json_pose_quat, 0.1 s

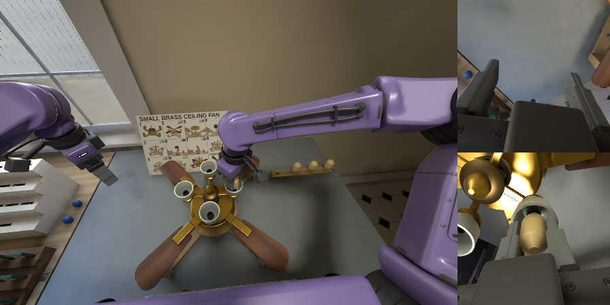R 381 -44 252, 0 1 -100, 70 -71 0, 31. L 410 330 311, 0 0 -100, -70 -72 0, 81. Base. Camera 129 -6 672, 66 -6 -75, -9 -100 0
{"right": {"position": [0.381, -0.044, 0.252], "rotation": [0.002, -0.925, -0.380, -0.002], "gripper": 0.031}, "left": {"position": [0.410, 0.330, 0.311], "rotation": [0.000, 0.927, -0.375, 0.002], "gripper": 0.081}, "base": [0.000, 0.000, 0.000]}

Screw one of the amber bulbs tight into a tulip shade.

{"right": {"position": [0.380, -0.044, 0.250], "rotation": [0.000, -0.996, -0.093, 0.000], "gripper": 0.023}, "left": {"position": [0.410, 0.329, 0.311]}}
